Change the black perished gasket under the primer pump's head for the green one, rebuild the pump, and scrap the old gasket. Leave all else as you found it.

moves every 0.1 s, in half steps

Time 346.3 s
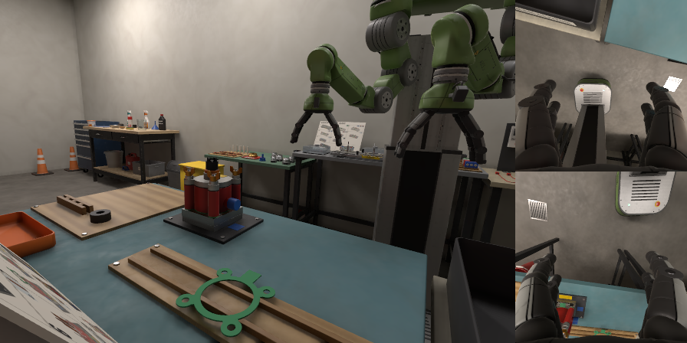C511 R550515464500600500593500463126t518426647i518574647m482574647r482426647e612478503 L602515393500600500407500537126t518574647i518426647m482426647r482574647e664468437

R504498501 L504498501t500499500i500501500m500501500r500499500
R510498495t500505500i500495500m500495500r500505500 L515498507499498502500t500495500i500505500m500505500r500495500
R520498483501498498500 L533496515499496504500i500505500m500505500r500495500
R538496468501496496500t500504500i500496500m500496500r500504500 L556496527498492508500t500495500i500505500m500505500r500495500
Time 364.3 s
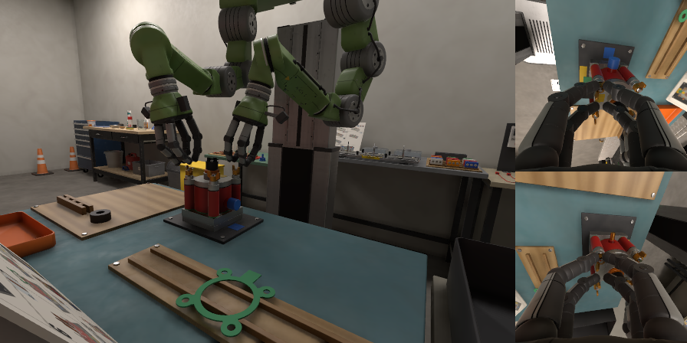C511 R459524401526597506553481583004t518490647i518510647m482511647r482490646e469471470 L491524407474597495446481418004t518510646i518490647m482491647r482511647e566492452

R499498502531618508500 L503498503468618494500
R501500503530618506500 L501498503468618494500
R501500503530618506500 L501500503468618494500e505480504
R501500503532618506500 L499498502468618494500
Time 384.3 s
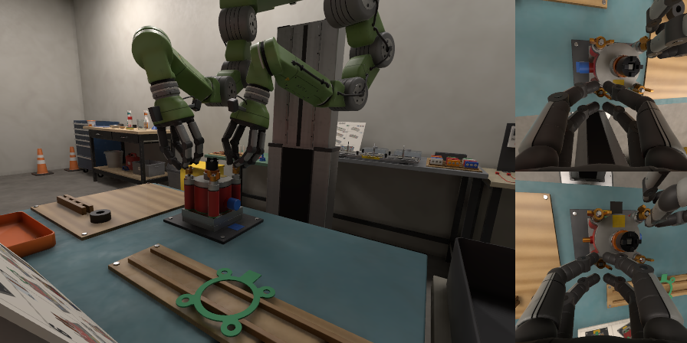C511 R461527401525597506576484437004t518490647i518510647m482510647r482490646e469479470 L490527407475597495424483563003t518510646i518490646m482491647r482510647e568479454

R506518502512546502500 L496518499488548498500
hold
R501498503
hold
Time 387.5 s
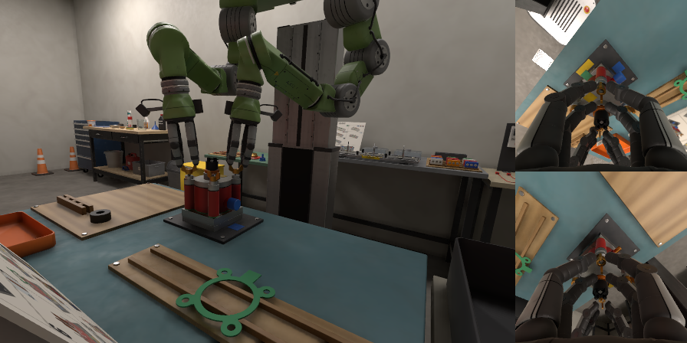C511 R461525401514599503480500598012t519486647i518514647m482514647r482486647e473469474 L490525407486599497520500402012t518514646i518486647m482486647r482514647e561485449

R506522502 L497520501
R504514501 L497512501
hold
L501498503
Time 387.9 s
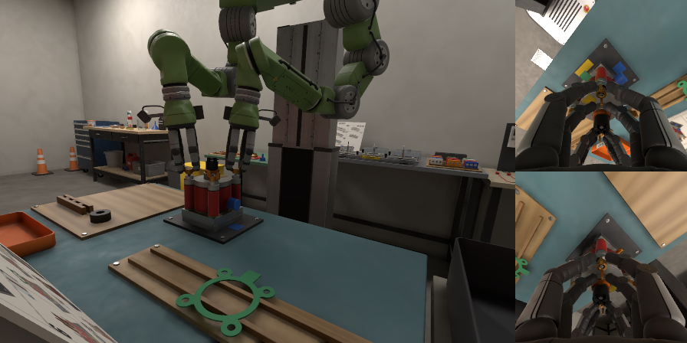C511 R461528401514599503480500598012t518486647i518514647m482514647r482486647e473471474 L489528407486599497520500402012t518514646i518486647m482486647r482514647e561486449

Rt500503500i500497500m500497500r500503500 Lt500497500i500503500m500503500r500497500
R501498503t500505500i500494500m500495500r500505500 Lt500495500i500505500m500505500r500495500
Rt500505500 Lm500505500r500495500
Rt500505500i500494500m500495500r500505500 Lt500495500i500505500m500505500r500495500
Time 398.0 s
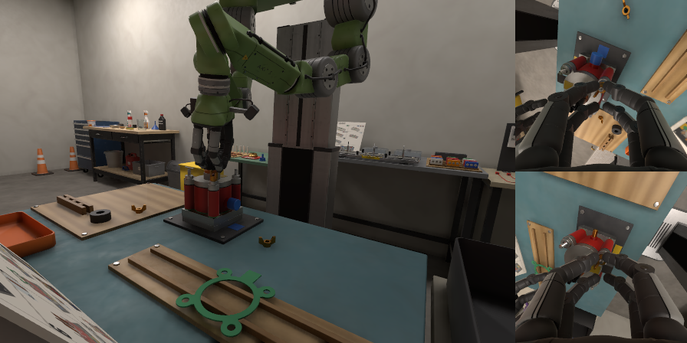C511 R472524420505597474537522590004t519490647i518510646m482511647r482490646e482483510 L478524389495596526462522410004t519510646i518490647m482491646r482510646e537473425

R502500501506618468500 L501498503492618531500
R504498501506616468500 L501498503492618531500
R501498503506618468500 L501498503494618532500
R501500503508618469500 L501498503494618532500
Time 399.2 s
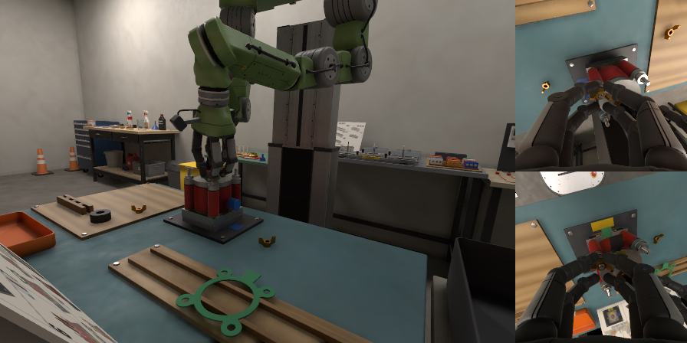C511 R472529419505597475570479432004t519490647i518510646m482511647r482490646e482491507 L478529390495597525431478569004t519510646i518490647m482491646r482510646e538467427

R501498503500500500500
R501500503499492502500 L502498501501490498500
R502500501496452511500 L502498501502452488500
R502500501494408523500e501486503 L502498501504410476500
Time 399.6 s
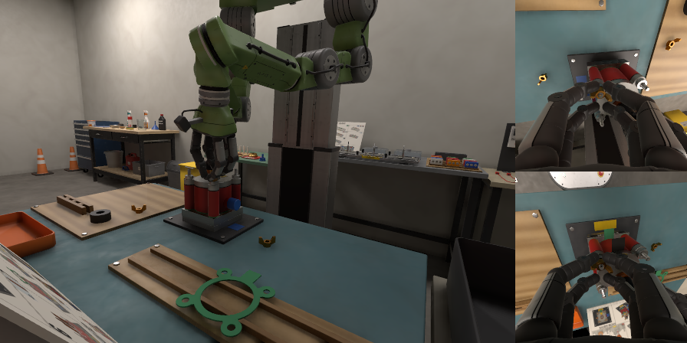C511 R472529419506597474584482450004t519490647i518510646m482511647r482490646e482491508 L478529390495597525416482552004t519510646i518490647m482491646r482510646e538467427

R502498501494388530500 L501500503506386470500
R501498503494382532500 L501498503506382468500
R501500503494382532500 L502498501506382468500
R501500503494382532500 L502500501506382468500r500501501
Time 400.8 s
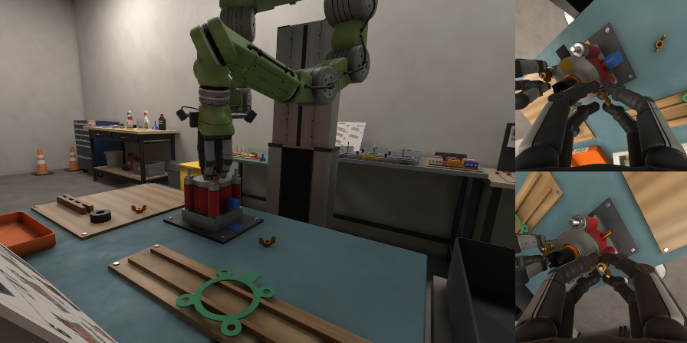C511 R472529419505597475450525583004t519490647i518510646m482509646r482490646e482483509 L478529390495597525549524416004t519510646i518490647m482491646r482510647e538478426

R501498503494382532500 L501500503506382468500r500502500
R501496503493396527500 L502498501505396472500
R500480506498476506500 L501480496502476494500
R499462510503564484500m500502501 L502462492496564518500r500501500
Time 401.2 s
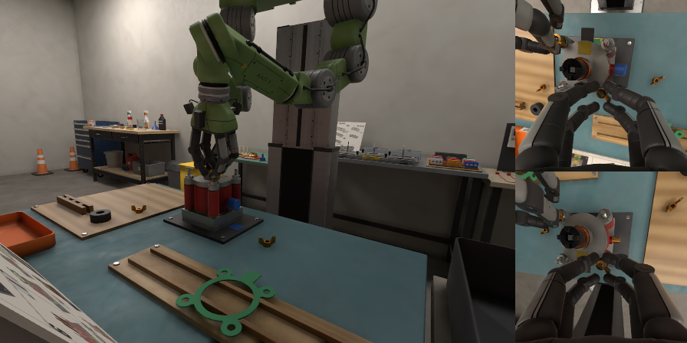C511 R472526419505597475419519555003t519490647i518510646m482511647r482490646e482481510 L478526389495597525581519444004t519510646i518490647m482491646r482511647e537480426

R499470508505608472500m500500501 L504468495494610530500
R503488505506618468500m500499500 L504488499494618530500r500499499
R501498503506618468500 L502498501494618530500
R500500500508618469500 L500500500494618532500r500499500
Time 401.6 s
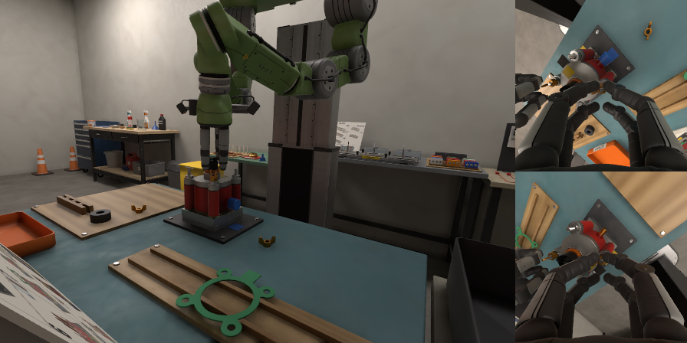C511 R472524420505596474493526596004t519490647i518510646m482511647r482490646e482483510 L479524389495597525506526404004t519510646i518490647m482491646r482511646e537474425

R500500500508618469500 L499500502494618532500e501474503
R502498501506618468500 L501498503494618532500
R501498503506618470500 L503498503494618532500
R501500503508618469500 L502498501492618531500
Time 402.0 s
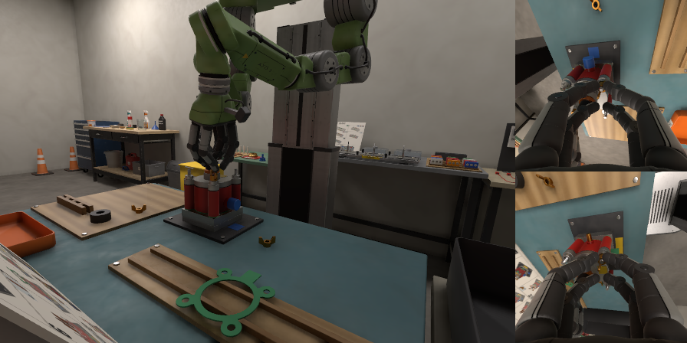C511 R472524420505597474573514567004t519490647i518510646m482511647r482490646e482486509 L479524389495597526426514434004t519510646i518490647m482491646r482510647e538469426

R504500501506618468500e499506496 L502498501492618531500
R502498501506618468500 L502498501494618532500
R501498503506618468500 L501500503494618532500
R500502500508618469500 L501504503494618532500
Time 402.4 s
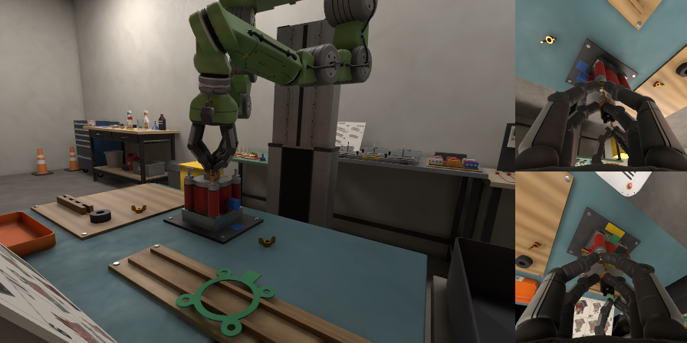C511 R472524420505596474599491488004t519490647i518510646m482511647r482490646e482488508 L478524389495597525401491513004t519510646i518490647m482491646r482510647e538465426

R501520496508618469500 L500520506494618532500
R504536493507610471500 L501534511493610529500
R504528493504570482500 L501528511496570518500
R503510499500528494500
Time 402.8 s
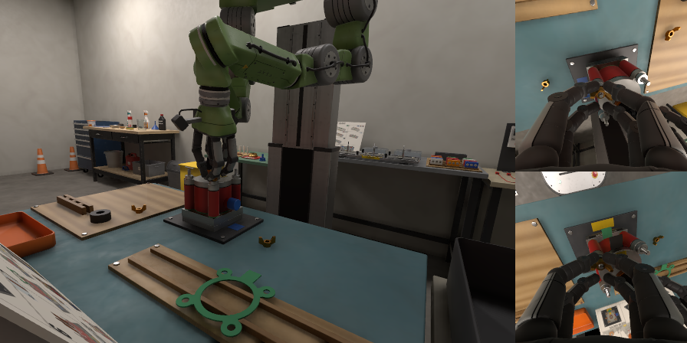C511 R472529419505597475570478432004t519490647i518510646m482511647r482490646e482492507 L478529390495597526431478569004t519510646i518490647m482491646r482510647e538465427

L500498500499504502500
hold
hold
R502498501498452512500 L501498503502452488500
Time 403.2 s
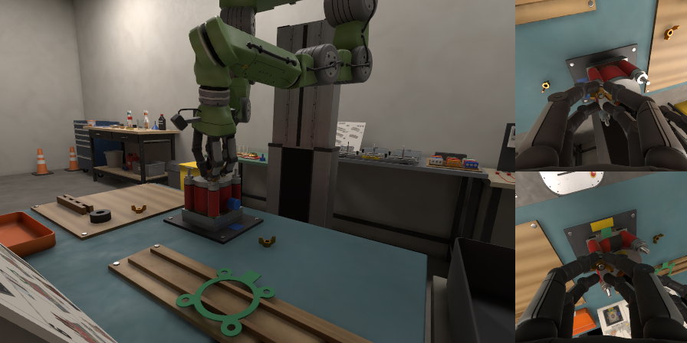C511 R472529419505597474572479434004t519490647i518510646m482511647r482490646e482492507 L478529390495597525429479567004t519510646i518490647m482491646r482510647e538465427

R500500500496404526500 L501498503504404474500
R500500500494382532500 L502500501506384468500
R501498503492382531500 L501500503506382470500e498510499
R501498503494382532500 L501500503506382470500
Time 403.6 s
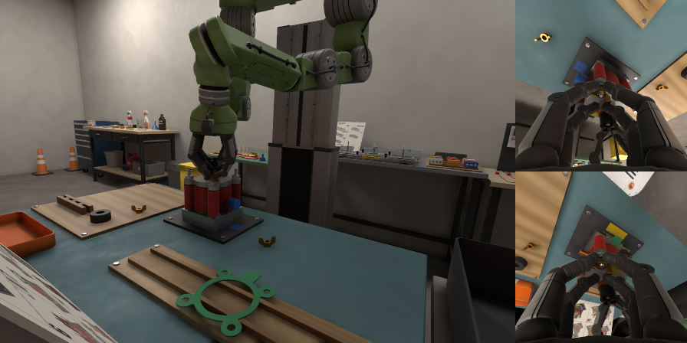C511 R472529419505596474599497511003t519490647i518510646m482510647r482490646e482490508 L478529390495597525401497490004t519510646i518490647m482491646r482509646e538468427

R501500503494382532500 L502500501506382468500
R501502503494382532500 L502500501506382468500
R501502503494382532500 L501500503506382468500
R501502503494382532500 L502500501506382468500
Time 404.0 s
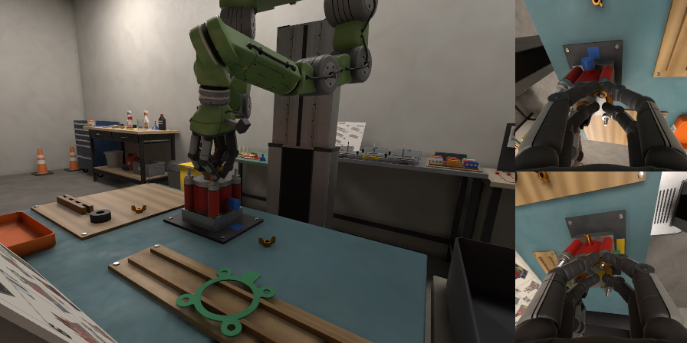C511 R472529419505597475555519581003t519490647i518510646m482509646r482490646e482488508 L478529390495597525444518419004t519510646i518490647m482491646r482509646e538471427

R501500503494382532500e501482504 L502500501506382468500
R499500502494382532500 L502500501506382468500
R499500502494382532500m500502501 L501500503506382468500r500502500
R499500502494382532500 L502498501506382468500
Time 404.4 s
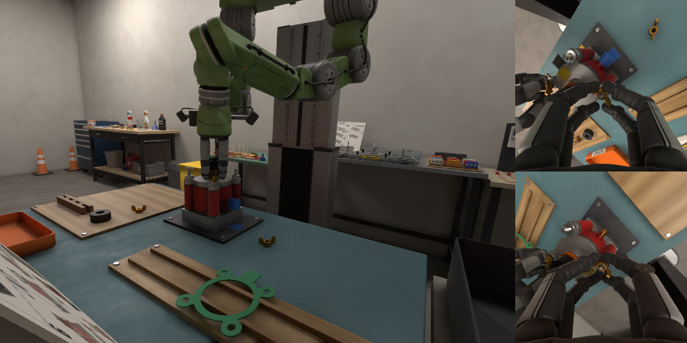C511 R472529419505597475470525592003t519490647i518510646m482509646r482490646e482485509 L478529390495597525529526408004t519510646i518490647m482491646r482509646e538475426

R499498502492380531500m500503501 L501498503506382470500
R499500502492382531500 L501500503506382470500r500502501
R499496502493398527500 L500496500505396472500
R500478506498476506500m500503501 L501478496502476494500
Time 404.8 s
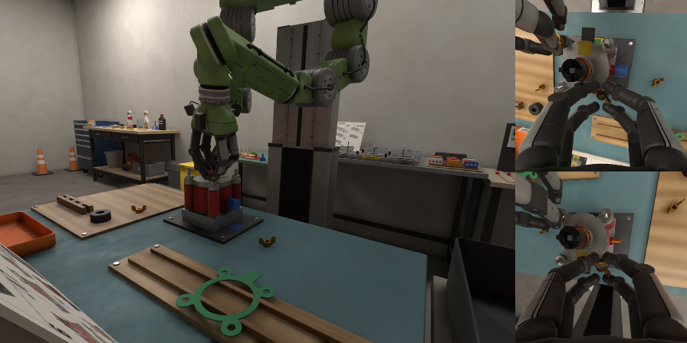C511 R472528419505597475412516545003t519490647i518510646m482510647r482490646e482483509 L478528390495597525588516455004t519510646i518490647m482491646r482510646e537479426

R499464510504562482500m500503501 L502464492497564516500r500502501
R499470508505608472500m500501500 L504470495495610528500r500501500e499458496
R503488505507618471500m500499500 L503488499494618530500r500499500
R501498503508618469500 L502496501494618532500
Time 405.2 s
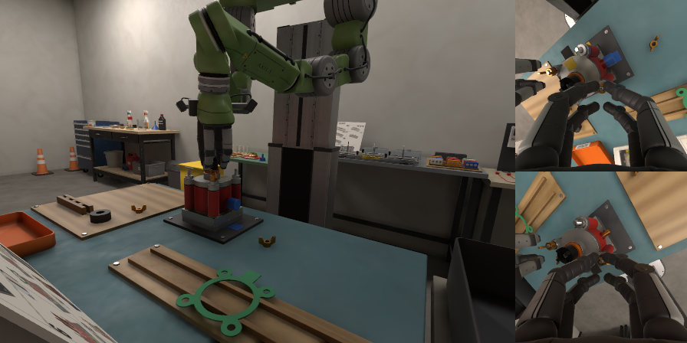C511 R472523420505597475471526592004t519490647i518510646m482511647r482490646e482483509 L478523389495597525528526408004t519510646i518490647m482491646r482511647e537472425

R502500501506618468500 L501500503494618532500
R502500501506618468500 L502500501494618532500
R502498501506618468500 L502498501494618532500
R501498503508618469500 L501498503494618532500
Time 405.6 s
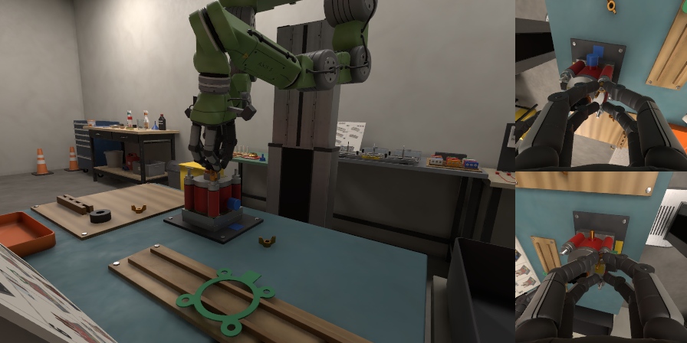C511 R472523420506596474556518581004t519490647i518510646m482510647r482490646e482486508 L478523389495597526443518420004t519510646i518490647m482491646r482510647e538469426

R501500503508618469500 L501500503494618532500
R501500503507618471500 L501498503494618532500
R502500501506618470500e499506496 L502498501492618531500
R502500501506618468500 L502498501492618531500
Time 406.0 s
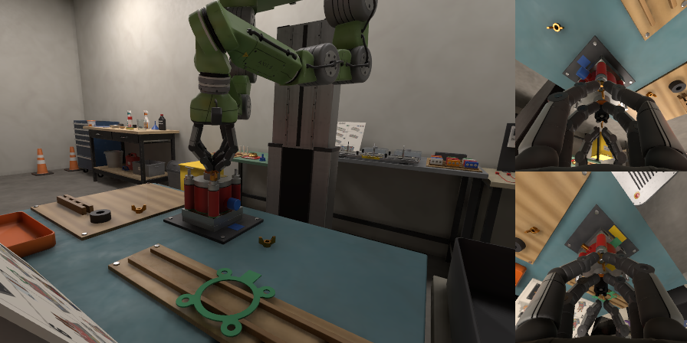C511 R472524420505597475600497510004t519490647i518510646m482510647r482490646e482489508 L478523389495597525400497492004t519510646i518490647m482491646r482510647e538465426

R502502501506618468500 L501502503494618532500e500480500
R501518496506618468500 L500520506494618532500
R502536492507610471500 L500536513494610530500
R502528494504570482500 L501528511496570518500
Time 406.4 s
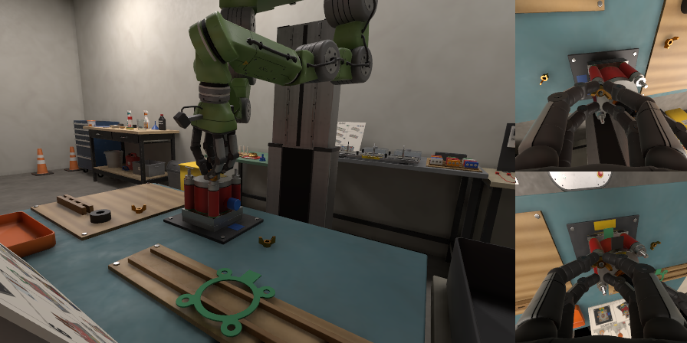C511 R472528419505597475574479435004t519490647i518510646m482510647r482490646e482492507 L478528390495597526427479565004t519510646i518490647m482491646r482510647e538463426

R503510499501528492500 L501510504498528508500
L500498500499504502500
R501498503500500500500
hold
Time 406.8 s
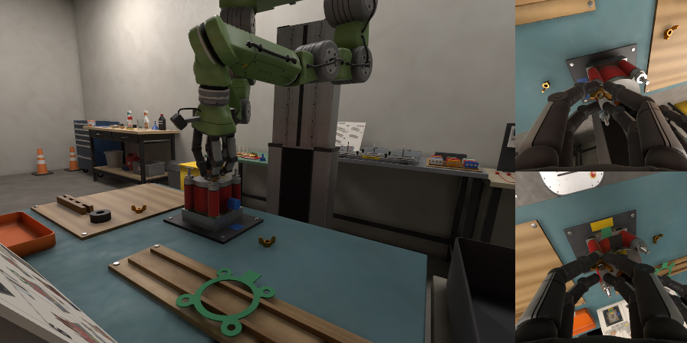C511 R472529419506597475569478432004t519490647i518510646m482510647r482490646e482493507 L478529390495597525431478569004t519510646i518490647m482491646r482510647e538463427

hold
R502500501498452514500 L501500503502452488500
R502500501494404525500 L501500503504404474500
R502500501494384532500 L501500503506384470500
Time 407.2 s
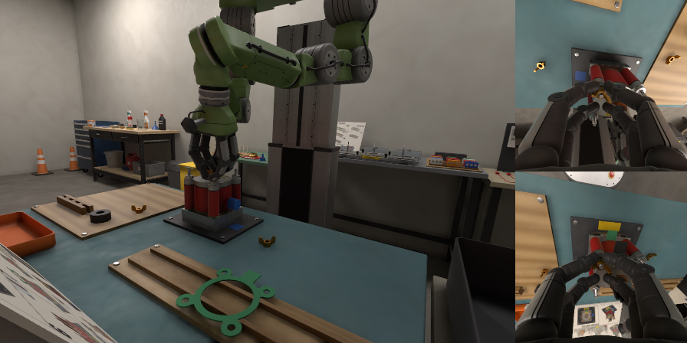C511 R472529419505597475594486469003t519490647i518510646m482510647r482490646e482492507 L478529390495597525406487532004t519510646i518490647m482491646r482510647e538465427

R501498503494384532500 L502498501506382470500e500510500
R501498503494382532500 L502498501506382468500
R501500503494380532500 L502500501506382468500
R501500503494382530500 L502500501506382468500r500501500
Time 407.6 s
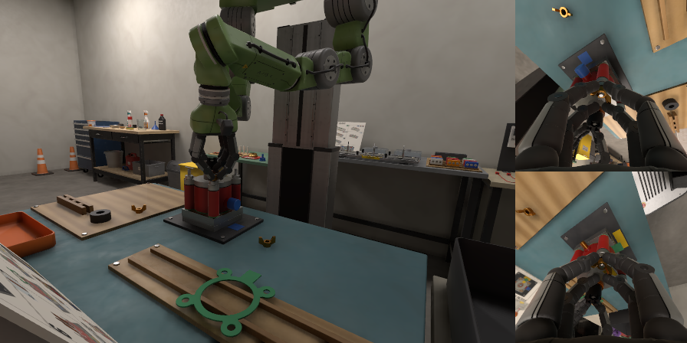C511 R472529418505597475585509551003t519490647i518510646m482509647r482490646e482490507 L478528390495597525414509450004t519510646i518490647m482491646r482509646e538467427

R501500503494382532500m500501500 L502500501506382468500
R501502503494382532500 L502502501506382468500
R501502503494382532500 L501502503506382468500r500503501
R499500502494382532500 L501500503506382468500
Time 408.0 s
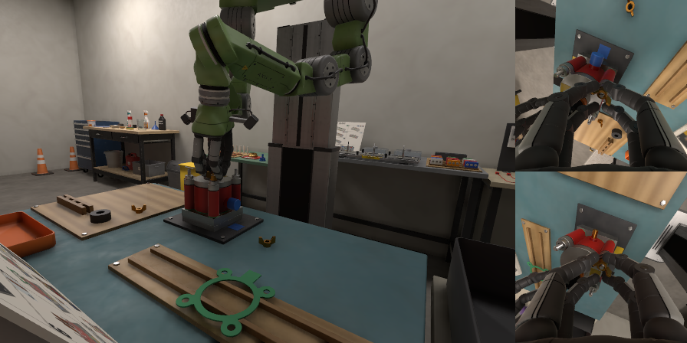C511 R472529419505597475514524596003t519490647i518510646m482509646r482490646e482488508 L478529390495597525485524404004t519510646i518490647m482491646r482509646e538472427

R499500502492380531500e501482504 L502500501506380468500
R499500502492380531500m500502501 L502500501506380468500r500502501
R499498502494382532500m500503501 L501498503506382468500
R501498503494382532500 L501498503506382468500
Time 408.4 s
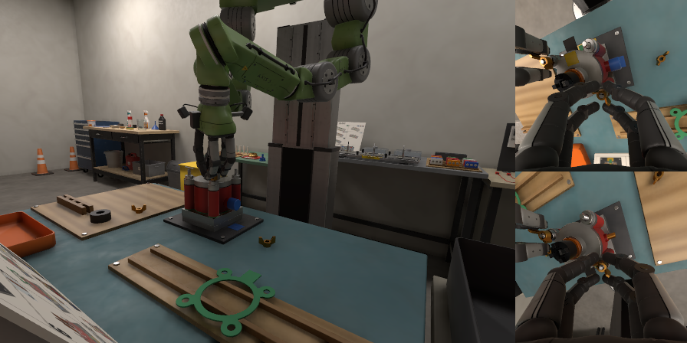C511 R472529419505597475432522570004t519490647i518510646m482509646r482490646e482485509 L478528390495597525568522430004t519510646i518490647m482491646r482510647e538475426

R501496503493396527500 L502496501504398474500r500502501e499506497
R500480506498476506500 L501480496502478494500
R499464510503564484500 L502462492496564518500
R499468508505610472500m500501500 L504468495494608530500r500500499
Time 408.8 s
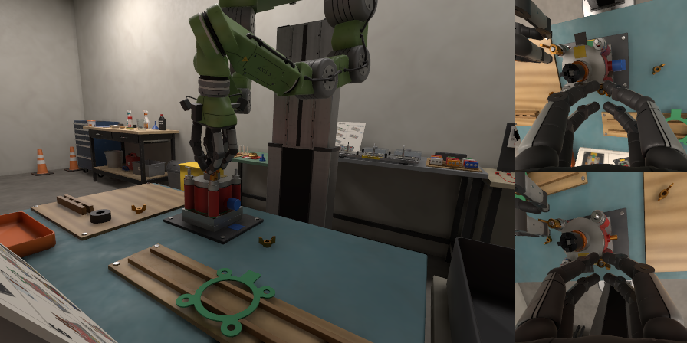C511 R472524420505597475433522571004t519490647i518510646m482511647r482490646e482483509 L478524389495597525566522429004t519510646i518490647m482491646r482512647e537473426

R501488504506618468500m500499500 L504488499494618530500r500499499
R501498503506618468500 L502498501494618530500
R502500501506618468500 L499500502494618532500r500499500
R502500501506618468500 L500500500494618532500
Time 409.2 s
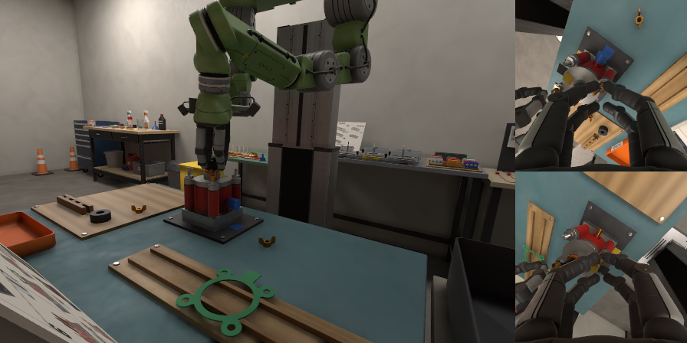C511 R472523420505596474515525596004t519490647i518510646m482510647r482490646e482486509 L478523389495597526484524404004t519510646i518490647m482491646r482510647e537469426

R502498501508618469500 L501498503494618532500
R502498501508618469500 L501498503492618531500e502474501
R501500503506618470500 L501500503494618532500
R501500503506618470500 L502498501494618532500
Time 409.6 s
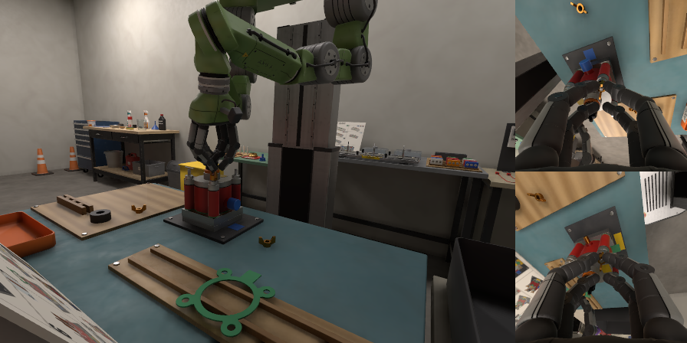C511 R472523420505596474586509550004t519490647i518510646m482510647r482490646e482489508 L478523389495597526413509451004t519510646i518490647m482491646r482510647e538464426

R501500503506618468500 L502498501494618532500
R502498501506618468500 L501498503494618532500
R503502499506618468500 L501504503494618532500e500496500
R501520496508618469500e498512493 L502520507494618532500
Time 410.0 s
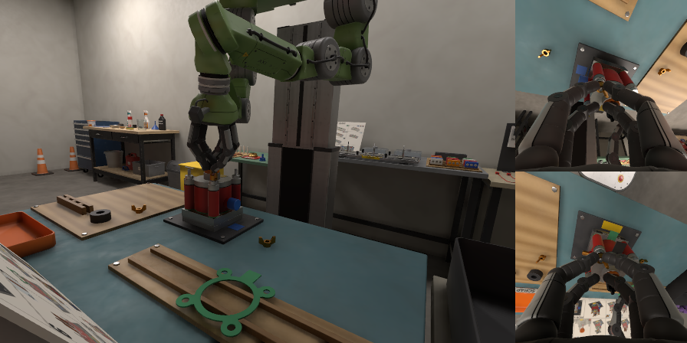C511 R472524420505596474593486467004t519490647i518510646m482510647r482490646e482492506 L478524389495597526407486534004t519510646i518490647m482491646r482510647e538462426

R502536492507610471500 L501534511493610529500
R504526493504570482500 L499524508496570520500
R503510499501526492500
L500500500499504502500
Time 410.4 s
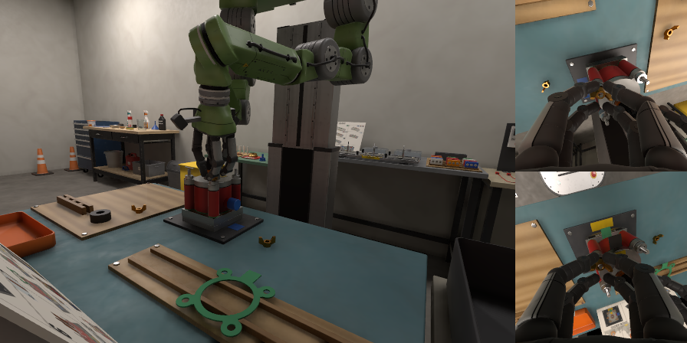C511 R472529419506597475570478432004t519490647i518510646m482510647r482490646e482494506 L478529390495597526431478569004t519510646i518490647m482491646r482510647e538462426

L501498503
R501500503499500502500 L501498503
hold
hold
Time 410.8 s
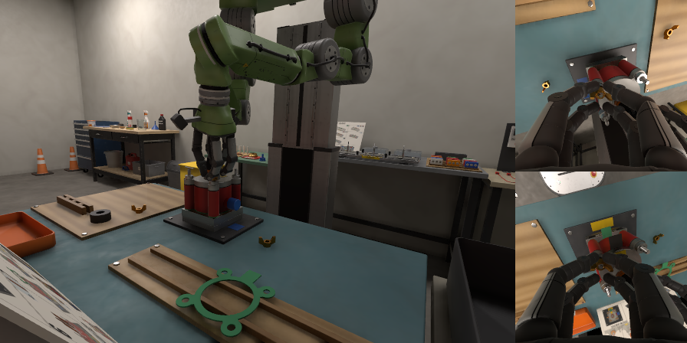C511 R472529419505597475570478432004t519490647i518510646m482510647r482490646e482494506 L478529390495597525431478569004t519510646i518490647m482491646r482510647e538462427

R502498501498452512500 L502498501502452488500
R502498501494404523500 L502498501504404474500
R501500503493384529500 L501500503506384468500
R501500503494384532500 L499500502506382468500
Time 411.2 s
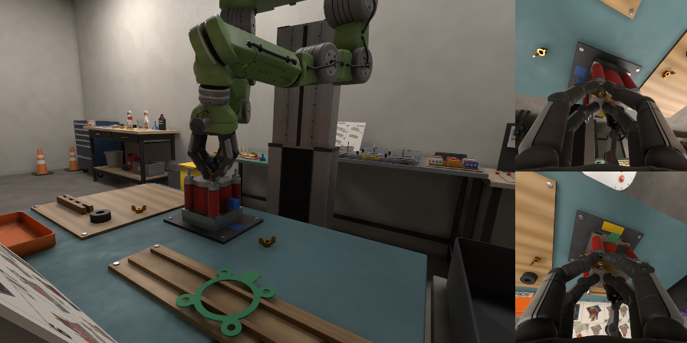C511 R472529419506597474599491489003t519490647i518510646m482510647r482490646e482493507 L478528390495597525401492512004t519510646i518490647m482491646r482509646e538464427

R501500503494382532500 L501500503506382468500
R501500503494382532500 L502500501506382468500
R499500502494382532500 L502502501506382468500r500502501
R501502503494380532500m500501500 L502502501504380468500
